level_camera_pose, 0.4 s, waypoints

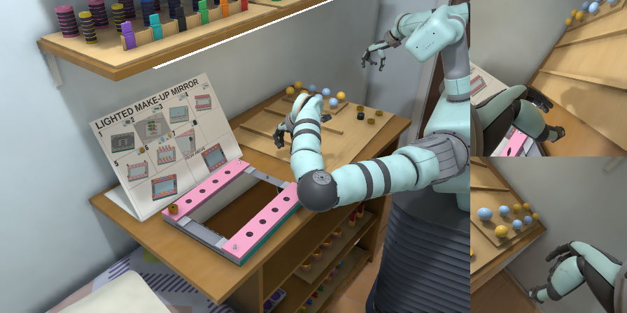R 518 617 1516, 0 100 0, -79 0 61, 34, tips 15 6 105, 18 73 105, 4 32 88. L 128 680 1046, 0 100 -1, 55 -1 -83, 38, tips 13 -14 105, 17 -64 105, 4 -65 106. Base. Camera 754, -3 56 83, 100 5 0
R630654629500600500421500561034t500500500i500500500m500500500 L532670511500600499555499417038t500500500i500500500m500500500 B500500500

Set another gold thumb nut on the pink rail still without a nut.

R630654629499600499421500561034i500499500 L563671534501600500529500404038
